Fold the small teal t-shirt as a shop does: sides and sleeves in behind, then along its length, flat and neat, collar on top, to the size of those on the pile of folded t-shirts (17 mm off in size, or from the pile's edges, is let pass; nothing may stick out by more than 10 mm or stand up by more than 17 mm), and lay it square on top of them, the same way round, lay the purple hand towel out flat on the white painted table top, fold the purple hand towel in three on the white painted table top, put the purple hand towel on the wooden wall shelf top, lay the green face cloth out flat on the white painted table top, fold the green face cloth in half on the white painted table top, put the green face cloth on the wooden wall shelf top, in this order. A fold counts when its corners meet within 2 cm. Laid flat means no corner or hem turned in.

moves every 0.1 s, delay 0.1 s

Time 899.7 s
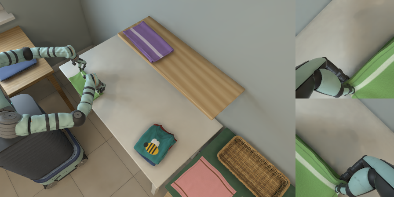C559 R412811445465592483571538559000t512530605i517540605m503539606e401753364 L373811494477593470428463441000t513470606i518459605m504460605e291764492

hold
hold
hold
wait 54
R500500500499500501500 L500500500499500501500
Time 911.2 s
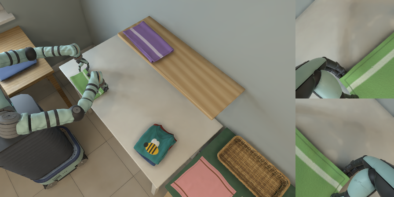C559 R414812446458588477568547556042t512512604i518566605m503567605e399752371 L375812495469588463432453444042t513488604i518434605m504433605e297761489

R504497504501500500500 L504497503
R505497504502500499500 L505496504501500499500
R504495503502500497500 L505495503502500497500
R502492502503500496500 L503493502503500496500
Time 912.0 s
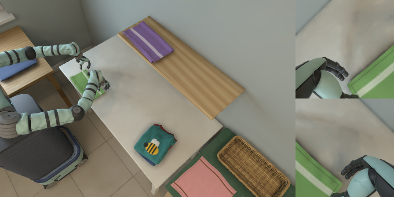C559 R417808449466593484572537559042t512512604i518566605m503567605e400751369 L378808498478593470428464441042t513488604i518434605m504433605e296761491

L499495499501500498500
hold
hold
hold
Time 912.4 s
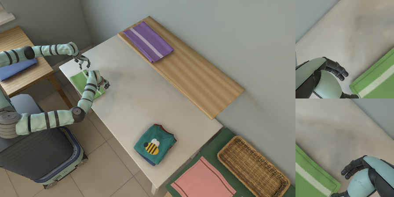C559 R417807449468594485573534560042t512512604i518566605m503567605e401751368 L378807498480594472427466441042t513488604i518434605m504433605e295761491

R498494497502500497500t500495500i500506500m500505500 L497495497502500498500t500506501i500494500m500494501
R495490494505500493500t500490500i500510500m500510500 L495491495505500494500t500510501i500490500m500490501
R491487492507500490500 L491487493508500491500t500509500m500491500
R489485490509500488500 L488485490509500489500
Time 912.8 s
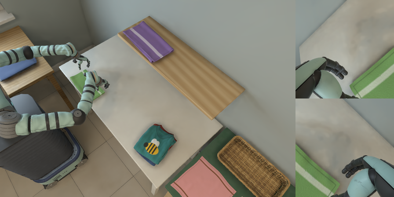C559 R415804448477597492575523562058t512504604i518575605m503575605e403750362 L376804496487597479425477439059t512496605i518425606m504425606e289763493

R487486488511500487500i500502500 L486486488510500487500
R485489487511500487500e504503475 L484489487511500487500
R483493486511500487500 L483493486511500487500
R481496485511500486500 L482496485511500486500
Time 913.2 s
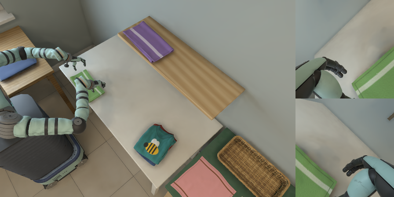C559 R410800443497600509577497563062t512502604i518576605m503577605e405752350 L370800491507600495423503437062t512498604i518424605m504423605e276768495

R480497485511500486500 L480497484511500486500e471514498
R479498484511500486500 L479497483511500486500e471514496
R478499483511500486500 L479499483511500486500e472515492
R479500483511500486500 L479500484512500486500
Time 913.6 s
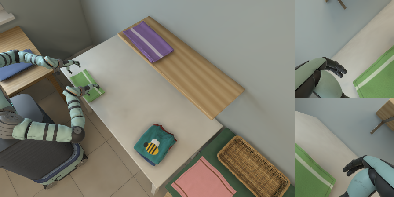C559 R402799436518595526574470560062t512502604i518577605m503577605e402759340 L362799485529595512426530440062t512498604i518424605m504423605e263774493

R481503484512500486500 L480503483512500486500
R481506484512500485500 L481506484512500486500
R482511485511500486500e485521487 L482510486511500486500
R484514487510500487500e486519490 L484514487510500487500
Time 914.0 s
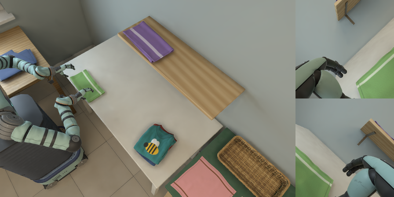C559 R394801430537583542564445553062t512502604i518577605m503577605e396769333 L355801478548583528435555447063t512498604i518424605m504423605e251781487

R487514490508500489500e487516493 L487514490509500490500
R490510493506500492500 L490511493506500493500
R495505496 L495505495503500496500
hold
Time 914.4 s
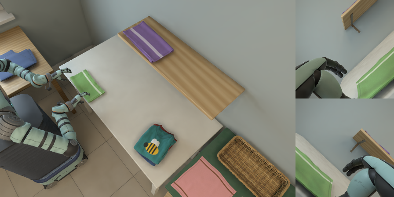C559 R390805427546574549557433547062t512502604i518577605m503577605e392774330 L351805475557574535442567453063t512498604i518424605m504423605e245784483

hold
hold
R499502500 L499502499
R499505500500501499500 L500505499501499500500
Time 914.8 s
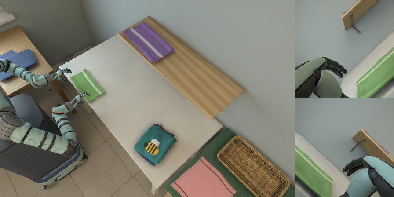C559 R390806427546574549557433547062t512502604i518577605m503577605e391774330 L351806475557574535442567453063t512498604i518424605m504423605e245785482

R499508500499501499500 L501509499
R499511501499501499500 L501512499501499501500e505503498
R499513501499502499500 L501513499501499501500
R500514501 L501514499501498501500
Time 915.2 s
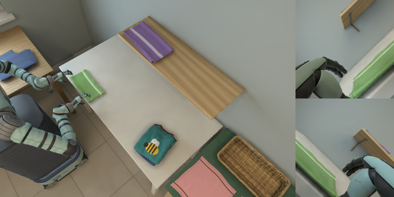C559 R390811428548574547557433547062t512502604i518577605m503577605e389778331 L352811475556574537442567453063t512498604i518424605m504423605e247786481

R500514501499501499500 L501514499501498501500
R500514501498501499500e497504507 L501513499502499501500
R500513501499501500500e498503507 L501513500
R501512501 L501512501
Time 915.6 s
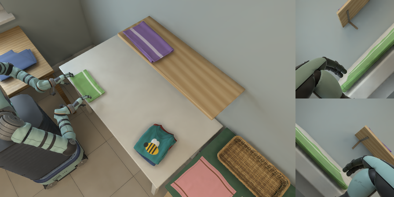C559 R391818429550574545558433547062t512502604i518577605m503577605e387780334 L352818475554574540442567453063t512498604i518424605m504423605e248789478

R501509501 L500510501
R500506500 L500506500
L500502500
R500500499
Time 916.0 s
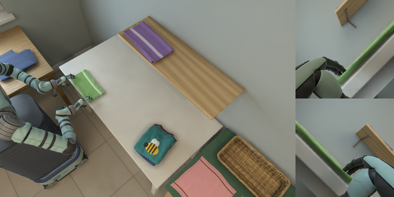C559 R391821429550574545558433547063t512502604i518577605m503577605e386781334 L353821476554574540442567453063t512498604i518424605m504423605e249789477

hold
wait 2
R499498499 L499499499
L498499498
R498499498m500499500 L498499498
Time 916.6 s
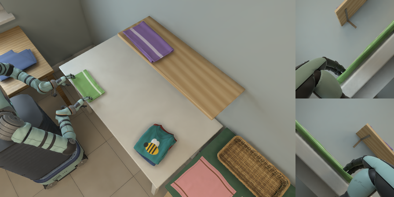C559 R391821429550574545558433547063t512502604i518577605m503577605e386781334 L353822475554574540442567453063t512498604i518423605m504423605e248789477

R497499498 L498499498
R496499497 L497498497
R496499497 L496498497m500501500
R497499497 L497499497
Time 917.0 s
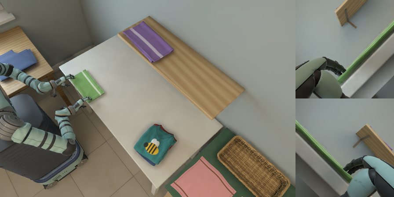C559 R390822428550574545558433547063t512502604i518577605m503577605e386781333 L352821474554574540442567453063t512498604i518423605m504423605e248789477

R497498498 L497499497499499500500
R497498498 L497499497e501499501
L498499498500500500500e501499502
hold
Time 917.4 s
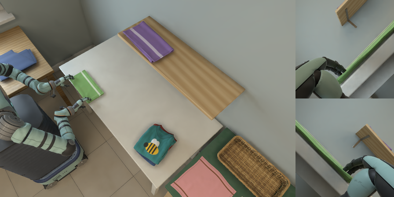C559 R389821427550574545558433547063t512502604i518577605m503577605e385782333 L351822474554574540443567452063t512498604i518423605m504423605e247789477

hold
hold
R498499499 L498499499m500502501
R497499498 L498499498
R497499497 L497499497m500502500
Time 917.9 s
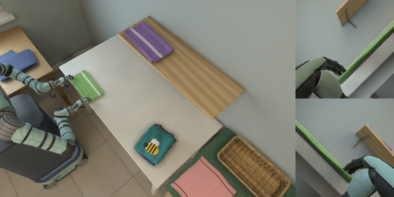C559 R388821427550574545558433547063t512502604i518577605m503577605e385782332 L350822473554574540443567453063t512498604i518423605m504423606e247790476

R497499497 L496499497
R496499497 L495499497
R496499497 L495499496
R496499496m501499500 L495499496
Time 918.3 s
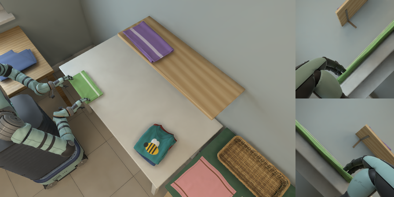C559 R387822426550574545558433547063t512502604i518577605m503577605e385782332 L349822472554574540443567453063t512498604i518423605m504423605e245790476

R496499496 L496499496
R496499497e501499500 L496499496
R496499497 L496499496
R496499498m500499500 L496499497
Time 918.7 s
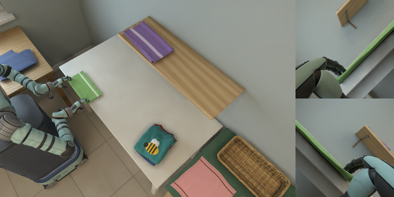C559 R386822424550574545558433547063t512502604i518577605m504577605e384782331 L347822470554574540443567453063t512498604i518423605m504423605e244790475

R497499498
Rm499499500
Ri500499500
hold
Li500501499
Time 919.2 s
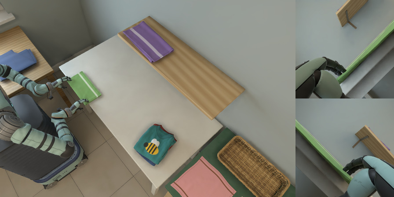C559 R385822424550574545558433547062t512502604i518577605m503577605e384783331 L346822470554574540443567453063t512498604i518424605m504423605e244790475

L499499499
hold
R499498499500499499500t500504500i500496500m500497500 Lt500496500i500505500m500503499
R500497499501499499500t500509500i500491500m500491500 L499497500501501498500t500490500i500510501m500509500
R501495500503499498500t500513500i500487500m500488500 L499495501502502496500t500487500i500515501m500512500
R501495500504498498500t500512500i500488500m500488500 L499495502502502495500t500488500i500513500m500512500
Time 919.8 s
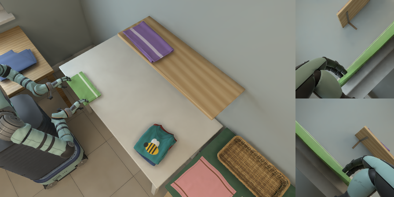C559 R385821424550572547556431546048t512509604i518569605m503570605e385782330 L346821470557572540444569454048t513491604i518432605m504430605e243790475

R501495500504498498500t500511500i500488500m500488500 L499495502501502495500t500489500i500511500m500512500
R501496500504499496500t500501500i500498500m500499500 L500496501502501496500t500498500i500502500m500501500
R501496500504500495500t501506499i500495499m500498499 L501496500503500496500t501493499i500505499m500502499
R501496501504500495500t500502500i500497500m500497500 L501496500504500495500t500499500i500503500m500504500
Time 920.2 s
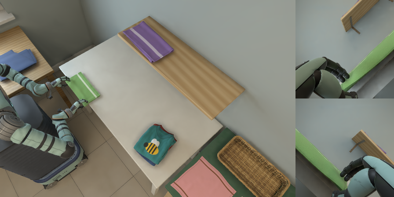C559 R386819424553567552551426543032t513517604i518561605m503562605e385782330 L347819471562567541448574458031t513482604i518440605m504437605e243789476

R501496502504500495500t500503500m500495500 L501496501504500494500t500497500m500505500e504500501
R501496502505500495500t500502500i500499500m500499500 L502496502504500495500t500501500i500499500m500501500
R502497501505500495500t501509498i500494499m500498499 L503496502504500495500t500494499i500504499m500501499
R503497501504500495500t501515496i500490497m500496498 L502497502504500495500t501488497i500508498m500503499
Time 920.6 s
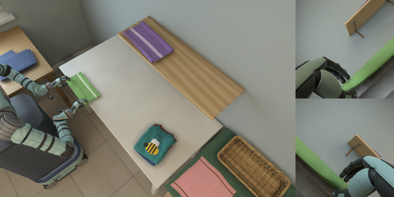C559 R387818426558559557545419537024t513522604i518557605m503559605e383783331 L348818472567559545454581462026t513480604i518443605m504441605e244790476

R502497502503500495500t501515496 L502498502504500495500t501484496i499511497m500505499
R501498501502500497500t500509498m500496500 L501498501503500497500
Rt500502500i500498500 Lt500495499i500504499
Rt500499501i500499501m500499501 Lt500500501i500501500
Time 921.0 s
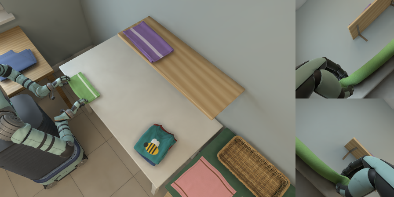C559 R388817426561554558541416535009t514531602i518551603m503554604e383784331 L349817473569554548458584466009t514469602i517450603m504445604e245790475

Rt499498501i500500501 Lt500501501i500500501m500500501
Rt499498501 Lt499502501i500500501m500499501
Rt499498501 Lt499502501
hold
Rt500498500 Lt500502500m500501500
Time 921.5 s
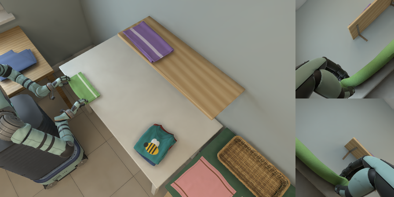C559 R388817426561554558542416535013t513527604i518552605m503554605e383784331 L349817473569554548458584466014t513473604i517449605m504445605e245790475

Lt500501500
Rt500503499i500498500m500499500 Lt500497500i500503500m500502500
R500497500t501509498i499494499m500497500 L500497500t501491498i500506498m500503499
R500496500501500501500t501514496i499491497m500495499 Lt501486496i500509497m500504499
R500497500e503497502 L501497500t501487496i500509497m500505499
R500497500t501511496i500492497m500496499 L501497500t501488496
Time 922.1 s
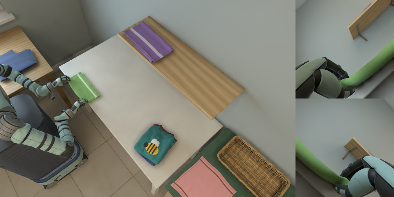C559 R388817426560554559542416534006t513531603i517549604m503551604e384783332 L349817473569554548458584466007t514469603i518451604m504448604e245790475

Rt501511496 Li499509497
Lt501487495m500503499
R500499499i499492497m500497499 Li499509497m500504499
Rt501512496
hold
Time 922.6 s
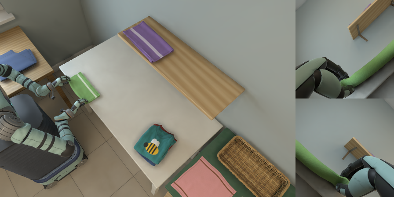C559 R388816426560554559542416534005t514532603i518549604m503550604e384783332 L349817473569554548458584466006t514470604i517452605m503450605e245790475

Ri500491497
Lt501486495
Li500510496
Rm500496499
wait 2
Ri499491497
R500498500t501513495 L500498500i499509497
R501495501 L501495501499500500500
R502491502499500500500i499490497 L502491502499500501500
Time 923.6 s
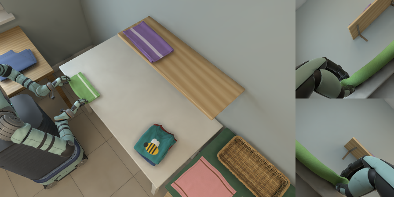C559 R388816427560554559542416534005t514532603i518549605m503549605e384783332 L349816473569554547458584465006t514469604i518452605m503450605e245790476

R504487503498500501500 L504487503499500502500i499510496m500504498
R506484504498500502500 L506483505498500502500
R507482506498500503500m501496498 L507482506498500502500
R508482507498500503500t501514495 L508482506498500503500
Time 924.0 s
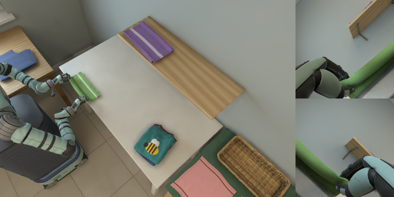C559 R391810429558558557545419537005t513531603i517548605m503548604e387780332 L352810475568558546455581463006t514470604i518452605m503451604e246788478

R508482507498500503500e511489505 L509482507497500503500e508494510
R509482507497500503500 L509482508497500504500e510493511
R510483508497500504500i500490496 L509483508497500504500e509493510
R510482508497500504500 L510482508497500504500e510493509
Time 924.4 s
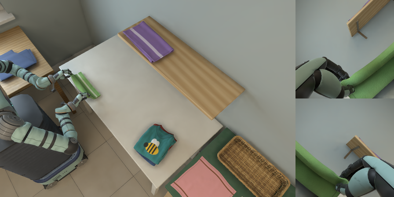C559 R395803432555563554549423540004t514531604i518548605m504548604e392775334 L356803479564564543451577459006t514470604i518453605m503451604e249785483

R510482508497500504500 L510482508497500504500e511493508
R510483508496500504500 L510483508496500504500e512493509
R510483508496500504500 L511483508496500504500e513492509
R511483509496500505500 L511483509496500505500
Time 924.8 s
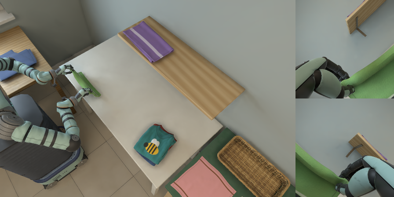C559 R400796436551570550554428545004t514531604i518547605m504548604e396769336 L361796483560570539446571455006t514470604i518453605m503451604e254782486

R511483508496500505500 L510483509496500505500
R510482507496500505500 L509482508496500505500
R508480507496500505500 L508481507496500505500i499509497
R507481506496500505500 L507481506496500505500
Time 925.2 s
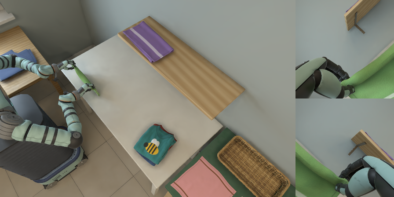C559 R404789440545577546559436549004t514531604i518547605m504548604e399764339 L366789487554577534441564451006t514470604i518453604m503452604e259778490

R505481504496500505500e508485507 L505480504497500505500e513489509
R504480503497500504500e508485506 L504480503497500505500t501484494
R503483502497500503500e506488505 L503484503497500504500
R501488501498500503500 L501488501498500502500
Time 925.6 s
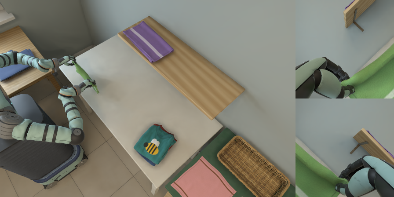C559 R407782441540582542563443552004t514531604i518547605m504548604e403758341 L368782488548582530436557448005t513470604i517453605m503452603e264774493

R500493500 L500492500499500501500
hold
hold
hold
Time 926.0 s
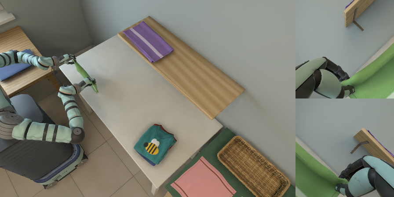C559 R407781442539582541564444552004t514531604i518547605m504548604e403757341 L368780489548583530436556448005t513470604i517454605m503452603e265773494

hold
hold
hold
hold
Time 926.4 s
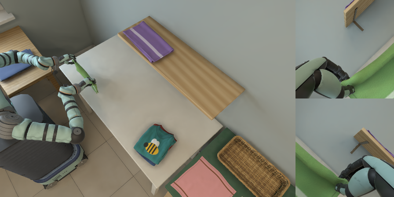C559 R407781442539582541564444552004t514531604i518547605m504548604e403757341 L368781489548583530436556448005t513470604i517454605m503452603e265773494

hold
hold
hold
hold
